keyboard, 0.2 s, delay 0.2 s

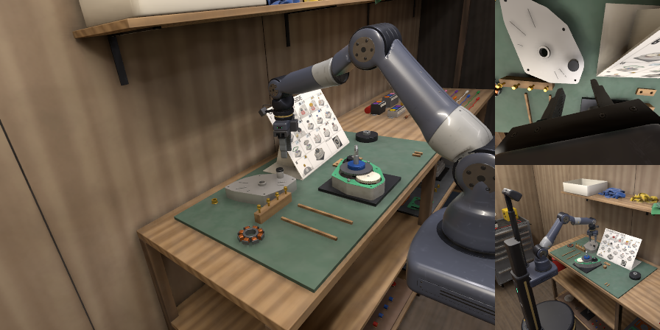R 84 425 1056, -1 100 2, 36 -1 93, 52. Base. Camera 581, -5 40 92, 99 13 0

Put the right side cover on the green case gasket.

> a32 f16 s11 e2
